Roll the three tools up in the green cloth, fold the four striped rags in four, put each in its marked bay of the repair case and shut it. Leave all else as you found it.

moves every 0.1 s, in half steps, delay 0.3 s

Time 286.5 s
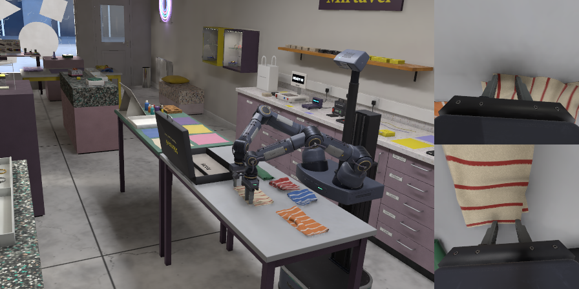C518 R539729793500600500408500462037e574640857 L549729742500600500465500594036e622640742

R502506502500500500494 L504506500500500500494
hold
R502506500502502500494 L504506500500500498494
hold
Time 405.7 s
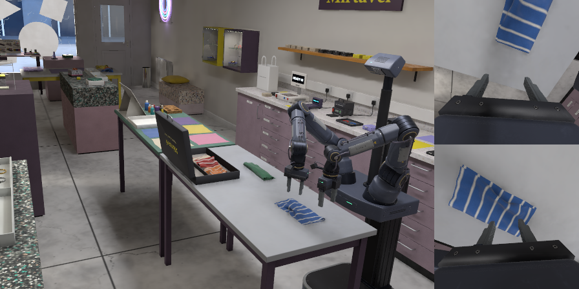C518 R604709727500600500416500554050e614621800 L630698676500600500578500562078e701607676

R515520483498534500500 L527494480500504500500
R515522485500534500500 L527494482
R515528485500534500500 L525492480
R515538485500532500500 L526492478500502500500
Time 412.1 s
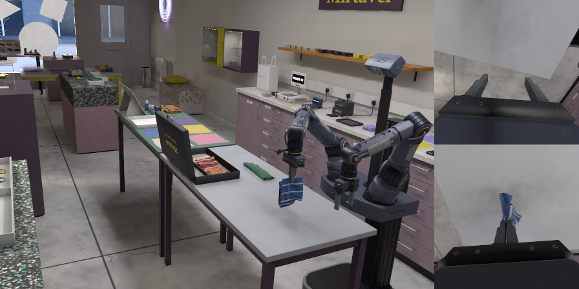C518 R593684708500600500457500590003e619623782 L644695663500600500582500557082e714603678

R471494482
R477494486
R483496489
R490496495
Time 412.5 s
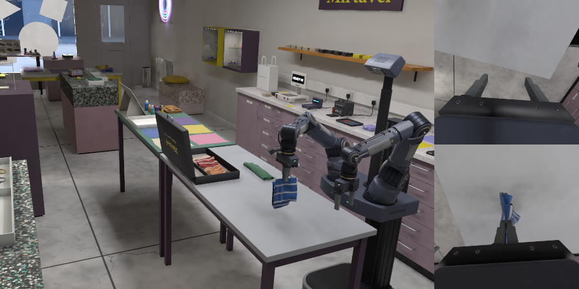C518 R585682703500600500457500590003e620630772 L644695663500600500582500557082e714603678

hold
hold
R502500504
hold
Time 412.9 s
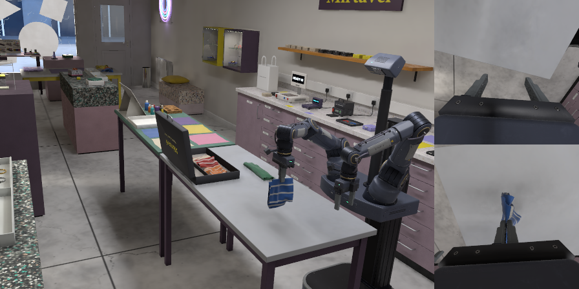C518 R580682699500600500457500590003e621635766 L644695663500600500582500557082e714603678

hold
hold
hold
hold
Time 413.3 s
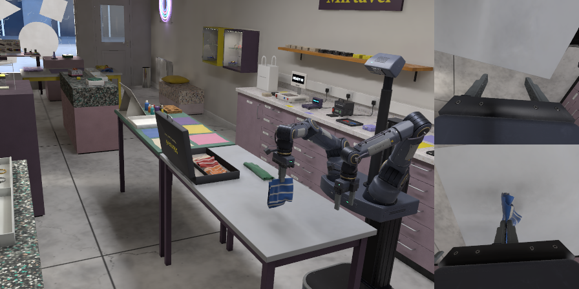C518 R580682699500600500457500590003e621635766 L644695663500600500582500557082e714603678

hold
hold
hold
hold
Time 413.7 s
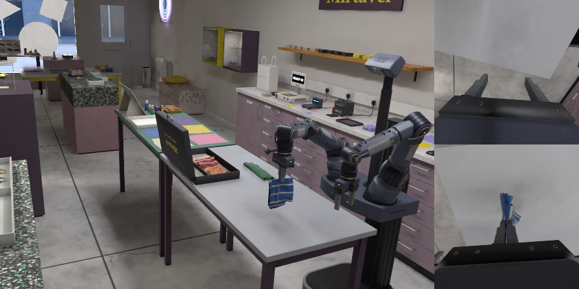C518 R580682699500600500457500590003e621635766 L644695663500600500582500557082e714603678

hold
hold
hold
hold
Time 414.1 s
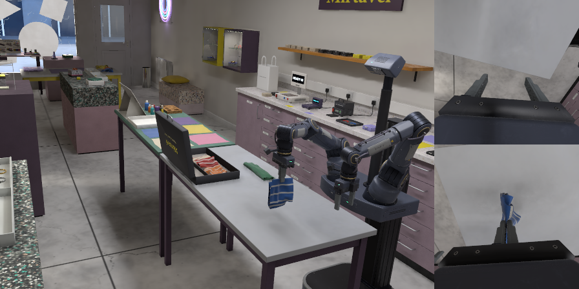C518 R580682699500600500457500590003e621635766 L644695663500600500582500557082e714603678

hold
B500497500
B500489500
B501480500
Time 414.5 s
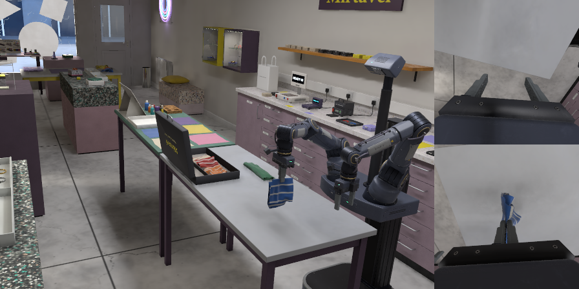C518 R580682699500600500457500590003e621635766 L644695663500600500582500557082e714603678

B502471499
L498498506500500500500 B502463499
B502455499
B502448499
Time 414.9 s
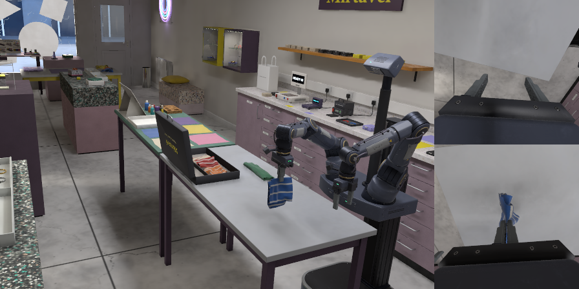C518 R579682703499600501457499590003e619635770 L642695666500600500582500558082e712603681

B502442499
B502438499
B503432498
B503431498
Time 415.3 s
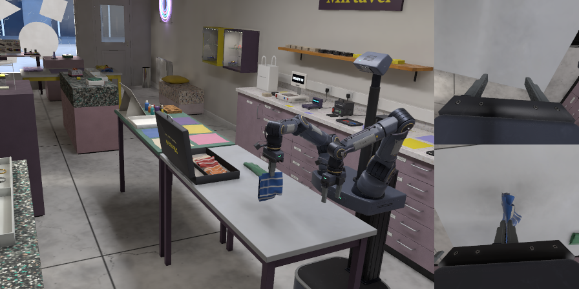C518 R571682717500600500457500590003e610635786 L634695680500600500582500557082e703604697

B503429498
B503430498
L504498500 B503429498
B503431499
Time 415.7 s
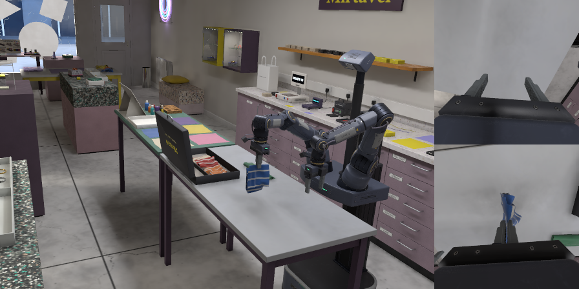C518 R556682745500600500458500591003e597635811 L619695708500600500582500557082e690604722

B503435499
B503438499
B502444499
B502449499
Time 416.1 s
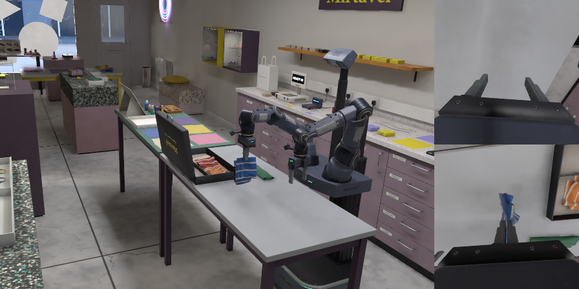C518 R542682773500600500458500591003e583635838 L605694735500600500583500556082e676604749

B502457499
B502464499
B501473499
B501482499
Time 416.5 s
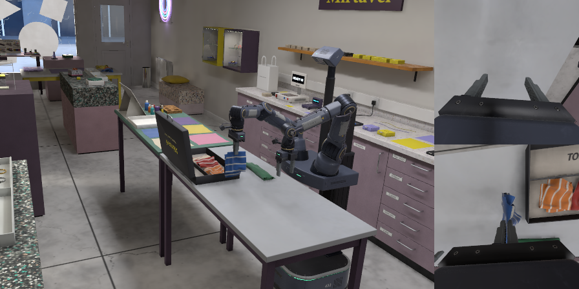C518 R531682795500600500459500591003e572635860 L594694757500600500583500556082e665604770

B500491500
hold
hold
hold
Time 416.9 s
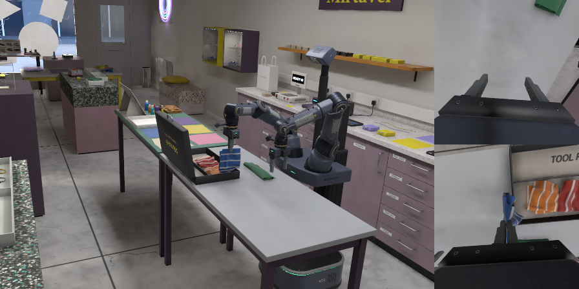C518 R525682806500600500459500591003e567635871 L588694768500600500583500556082e659604781

hold
hold
hold
hold
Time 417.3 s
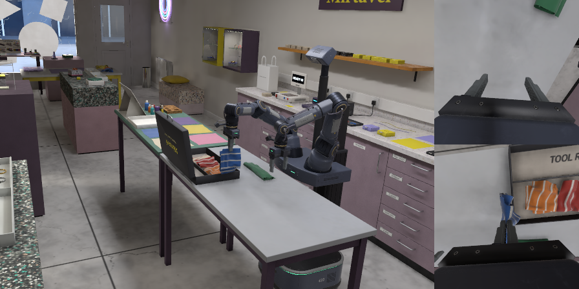C518 R525682806500600500459500591003e567635872 L588695768500600500583500556082e659604782

hold
hold
hold
R495498516
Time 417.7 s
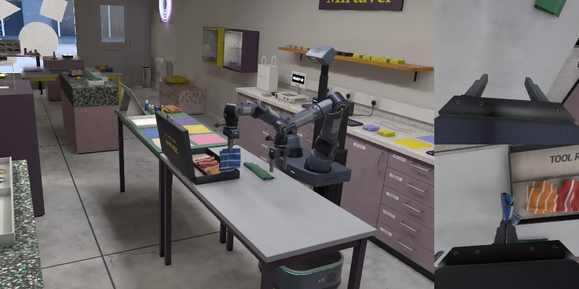C518 R525682806500600500459500591003e567635872 L588695768500600500583500556082e659604782

R488498529502500500500
R479498547504500502500
R474500556504500502500
R472498562504500502500
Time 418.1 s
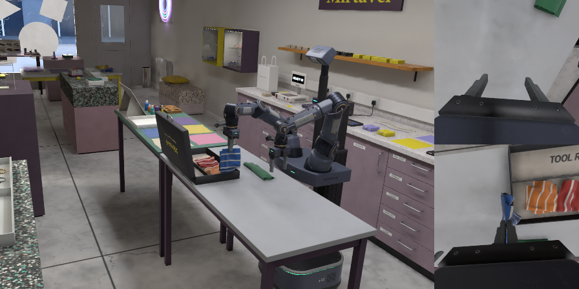C518 R525682807500600500459499591003e566635873 L588695768500600500583500556082e659604782

R472498562504500502500
R472498562504498502500
R472498562504498500500
R470498562506500500500
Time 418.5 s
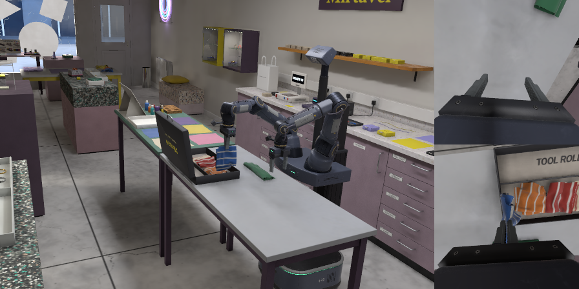C518 R520682816498600503459497591003e563631881 L588695768500600500583500556082e659604782

R472498560506500502500
R472498560506500502500
R472498562504500502500
R472500562504500502500e489498537
